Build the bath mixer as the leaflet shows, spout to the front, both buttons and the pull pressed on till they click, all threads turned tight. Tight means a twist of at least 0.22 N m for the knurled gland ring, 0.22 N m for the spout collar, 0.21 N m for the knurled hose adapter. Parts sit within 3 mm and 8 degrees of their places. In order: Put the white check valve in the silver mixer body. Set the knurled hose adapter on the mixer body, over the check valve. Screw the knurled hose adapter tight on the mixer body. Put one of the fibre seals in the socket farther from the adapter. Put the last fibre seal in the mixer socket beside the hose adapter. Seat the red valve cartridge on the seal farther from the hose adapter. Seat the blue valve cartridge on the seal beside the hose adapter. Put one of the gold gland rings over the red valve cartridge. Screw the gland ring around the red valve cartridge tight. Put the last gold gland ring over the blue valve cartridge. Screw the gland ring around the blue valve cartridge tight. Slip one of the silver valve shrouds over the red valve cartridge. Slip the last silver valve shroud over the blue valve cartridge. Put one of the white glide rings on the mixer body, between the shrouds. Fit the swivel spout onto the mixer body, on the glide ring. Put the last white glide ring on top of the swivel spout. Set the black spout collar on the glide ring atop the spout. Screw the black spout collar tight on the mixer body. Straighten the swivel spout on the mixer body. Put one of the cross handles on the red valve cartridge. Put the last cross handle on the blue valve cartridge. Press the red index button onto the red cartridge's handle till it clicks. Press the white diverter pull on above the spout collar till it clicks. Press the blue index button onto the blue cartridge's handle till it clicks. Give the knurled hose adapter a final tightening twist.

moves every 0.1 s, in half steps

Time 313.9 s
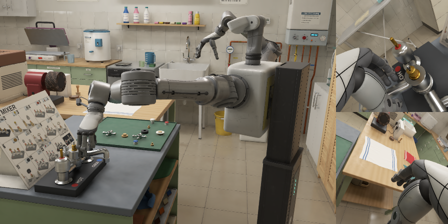C517 R558561730500600499414500551104t509490633i525612635m507613635r489613631e652554736 L431627529502600500515500599034t515474634i526424635m506424635r489457571e484556484

Le500536493
hold
Le498514499
hold
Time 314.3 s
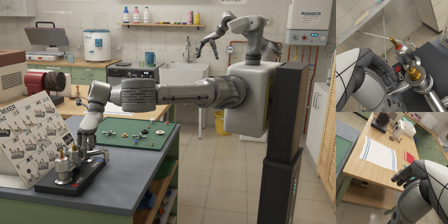C517 R558561730500600499414500551104t509490633i525612635m507613635r489613631e652554736 L431627529502600500515500599034t515474634i526424635m506424635r489457571e485561483

hold
hold
L503472499t499504500i500496500m500496500
L504444505t499507500i500493500m500493500
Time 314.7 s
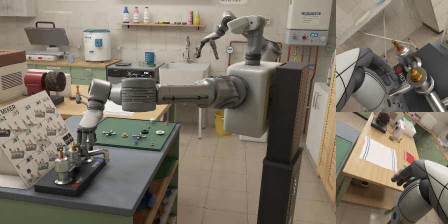C517 R558561730500600499414501551104t509490633i525612635m507613635r489613631e652554736 L431623529502600500515500599038t514476634i526422635m507422635r489457571e485560483

L515436525500508500500t499508500i500492500m500492500
L527444549500514500500e489470519
L539470570500520500500e479478527
L544498585500526500500e470494534
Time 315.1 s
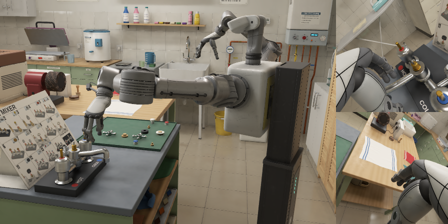C517 R558561730500600499414500551104t509490633i525612635m507613635r489613631e652554736 L437614541501600499527500596051t513483634i526416635m507415635r489457571e483555486

L547516592501528498500e463502545
L547518592501526498500e460504551
L550518591501526498500e458508559
L550518591503528499500e459506564
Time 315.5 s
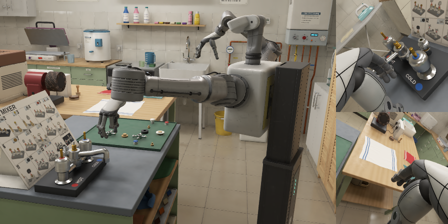C517 R558561730500600499414501551104t509490633i525612635m507613635r489613631e652554736 L447618561501600499546500589051t513483634i526415635m507415635r489457571e475556497

L549518593503528499500e459496571
L548518590502528501500e462478582
L548516590500526500500e464466590
L549516593501526498500e469458598
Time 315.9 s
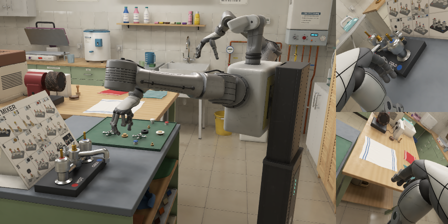C517 R558561730500600499414501551104t509490633i525612635m507613635r489613631e652554736 L458622581500600499563501578051t513483634i526415635m507415635r489457571e467552514

L549516593503528499500e476456605
L548516590503528499500e485452610
L548516587501528498500e489464610
L548516587501526498500e490490606
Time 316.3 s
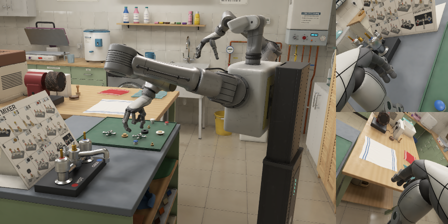C517 R558561730500600499414500551104t509490633i525612635m507613635r489613631e652554736 L468626601500600499578501563051t513483634i526415635m507415635r489457571e463543538

L547518589503526499500e491512600
L548518590503528499500e495520597
L548518590503528499500e502518597
L548516590502528501500e506520595
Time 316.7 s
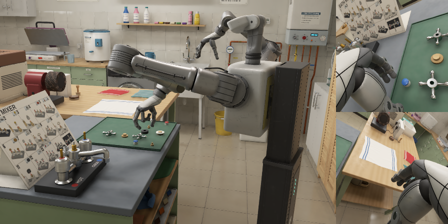C517 R558561730500600499414501551104t509490633i525612635m507613635r489613631e652554736 L478631621500600499589500546051t513483634i526415635m507415635r489457571e462545560

L547516589502528501500e511526593
L547518589501528498500e516524589
L547518589503526499500
L547516585503526499500
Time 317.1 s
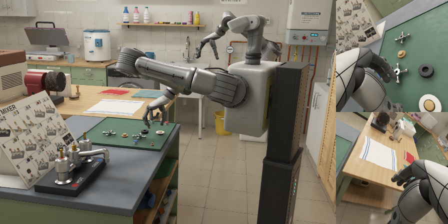C517 R558561730500600499414501551104t509490633i525612635m507613635r489613631e652554736 L487634638500600499596500530051t513483634i526415635m507415635r489457571e466550580

L537514569503522499500
L527514549503516499500
L513508524
hold
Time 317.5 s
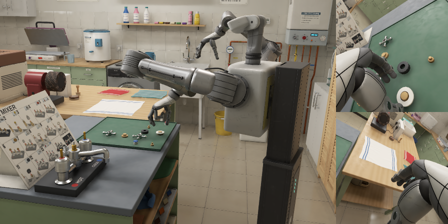C517 R558561730500600499414501551104t509490633i525612635m507613635r489613631e652553736 L494637650500600499598500518051t513483634i526415635m507415635r489457571e469553590

hold
L500498496
hold
hold
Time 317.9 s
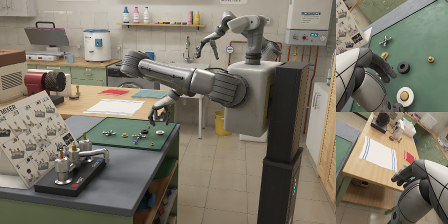C517 R558561730500600499414500551104t509490633i525612635m507613635r489613631e652554736 L494637650500600500598500518051t513483634i526415635m507415635r489457571e469554590

hold
L499498495
hold
hold
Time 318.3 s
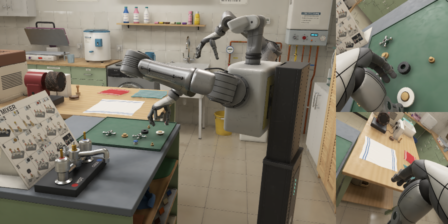C517 R558561730500600499414500551104t509490633i525612635m507613635r489613631e652554736 L493637650500600500598500518051t513483634i526415635m507415635r489457571e469553589

hold
L503520499500502500500
L503540499
L501546498e503530514
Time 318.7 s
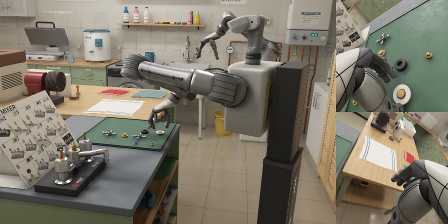C517 R558561730500600499414500551104t509490633i525612635m507613635r489613631e652554736 L494643650500600500599500517051t513483634i526415635m507415635r489457571e469557590

L499540497501500503500
L501530498
L502520497
L502510497
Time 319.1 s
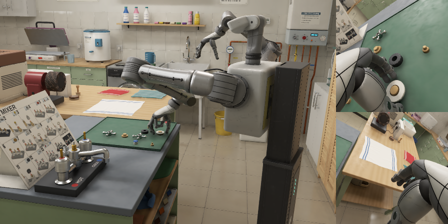C517 R558561730500600499414500551104t509490633i525612635m507613635r489613631e652554736 L494649650499600500599501517051t513483634i526415635m507415635r489457571e469561592

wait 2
Lt500498500i500501500m500501500
Lt501495500i500505500m500505500
hold
Lt501496500i500504500m500505500
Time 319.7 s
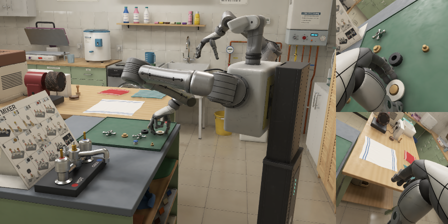C517 R558561730500600499414500551104t509490633i525612635m507613635r489613631e652554736 L494649650499600500599501517044t514479634i526419635m507419635r489457571e469562592

Lt500497500i500504500m500505500
Li500504500m500505500
Lt500497500i500504500m500505500
Lt500502500i499501500m500499500
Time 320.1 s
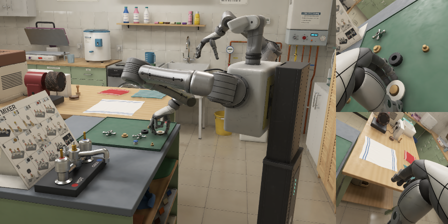C517 R558561730500600499414500551104t509490633i525612635m507613635r489613631e652554736 L494649650499600500599501517038t514478634i526423635m507424636r489457571e469562592

Lt500496500m500501499
Lt501491499i499502500m500503499r500499497
L501496498t501488498i500504499m500505498r500500497
L501484498t500490498r500500497
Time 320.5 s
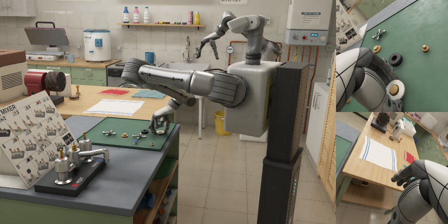C517 R558561730500600499414500551104t509490633i525612635m507613635r489613631e652554736 L494649650499600500599501517037t514476634i525423635m507423635r489456569e469562592

L499470497t500490498i500506499m500507498r500500497
L499466497t500490498i499506499r500500497
L501468498t500490498r500500497
L502482497t500489498m500506499r500499497
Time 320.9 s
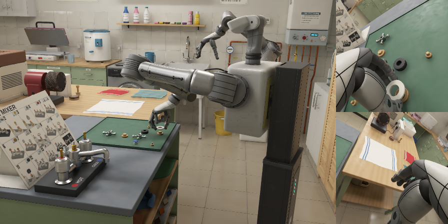C517 R558561730500600499414500551104t509490633i525612635m507613635r489613631e652554736 L494642650499600500599501517036t514477634i526424635m507424635r489456565e469557591

L501492498t500489498r500499497
L501498498t500489498r500499497
Lt500489498
L502494497t500489498r500499498
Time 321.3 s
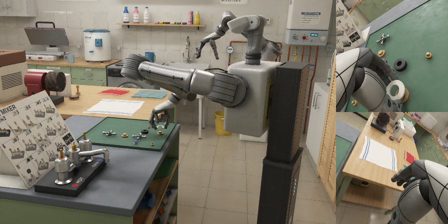C517 R558561730500600499414500551104t509490633i525612635m507613635r489613631e652554736 L494642650499600500599501517036t514477634i526424635m507424635r489455561e469557591

L499468497t500489498
L492440493t500489498i500505499r500498499e499456483
L472426481500496500500t500489498e492444460
L451428466501490498500t500489498e487448441
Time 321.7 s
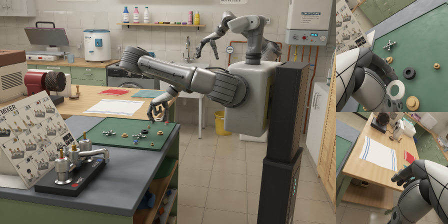C517 R558561730500600499414500551104t509490633i525612635m507613635r489613631e652554736 L490630648499600500598501519036t514477634i526424635m507424635r489453560e468549587

L427446454501486498500t500489498e482462426
L411468446500484500500t500489498
L406480443500482500500t500489498
L406482443500482500500t500489498
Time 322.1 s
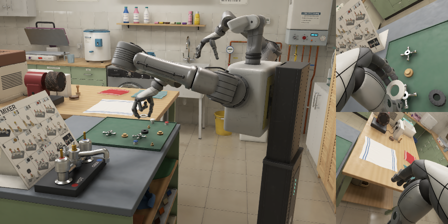C517 R558561730500600499414500551104t509490633i525612635m507613635r489613631e652554736 L470623637500600501595499531036t514477634i526424635m507424635r489453560e464543569

L408482440499482502500t500489498
L411482435499482502500t500489498e495488427
L414482429500482500500t500489498
L419480425500482500500t500489498
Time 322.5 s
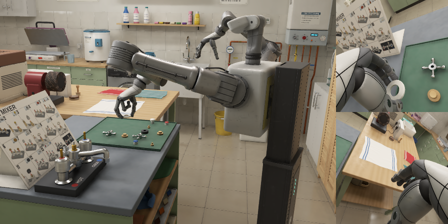C517 R558561730500600499414500551104t509490633i525612635m507613635r489613631e652554736 L451619623501600501590499543036t514477634i526424635m507424635r489453560e463541552

L423480418499482502500t500489498
L428480414499480502500t500489498
L434480411499480502500t500489498e509494431
L441480408500480500500t500489498e514490431
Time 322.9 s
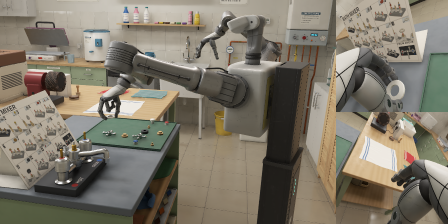C517 R558561730500600499414500551104t509490633i525612635m507613635r489613631e652554736 L436615605501600500583499556036t514477634i526424635m507424635r489453560e464540535

L446480404502480501500t500489498e516492430
L451480400499480502500t500489498e519496430
L457480397499482502500t500489498e523496432
L464480394499482502500t500489498e525498431
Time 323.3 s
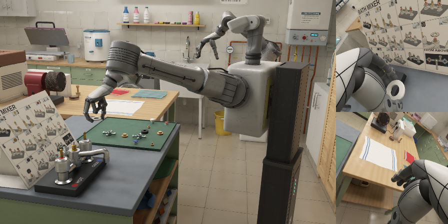C517 R558561730500600499414500551104t509490633i525612635m507613635r489613631e652554736 L425611584500600501574499567036t514477634i526424635m507424635r489453560e468539519

L471480394499480502500t500489498e529496433
L477482391500480500500t500489498e531498433
L485482390500482500500t500489498e536498433
L488482388499482502500t500489498
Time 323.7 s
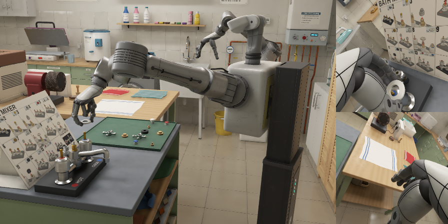C517 R558561730500600499414500551104t509490633i525612635m507613635r489613631e652554736 L420608560500600501564499577036t514477634i526424635m507424635r489453560e476538503

L492482390499482502500t500489498
L494482391498484499500t500489498
L494486391498484499500t500489498
L494494398500484500500t500489498
